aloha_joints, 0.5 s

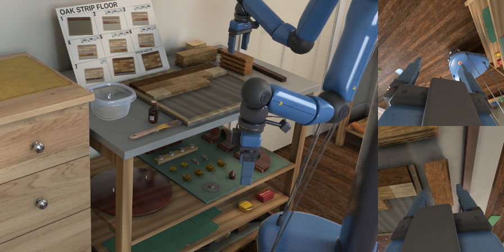R joints 44 13 102 0 -113 -2, 388 -514 898, 3 -3 -100, -67 -74 0, 74. L joints 39 7 108 0 -115 -39, 381 457 888, 0 0 -100, 0 -100 0, 94. Torso joints 701. Base. Camera 500 1690 1626, 3 -89 -45, -100 -7 7
[0.676, 0.126, 1.884, 0.000, -2.009, -0.676, 1.00, 0.769, 0.227, 1.781, -0.002, -1.971, -0.030, 0.79, 0.701, 0.000, 0.000, 0.000]

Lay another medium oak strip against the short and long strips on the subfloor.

[0.676, 0.126, 1.884, 0.000, -2.009, -0.676, 1.00, 0.770, 0.227, 1.697, 0.001, -1.920, -0.036, 0.69, 0.701, 0.000, 0.000, 0.000]
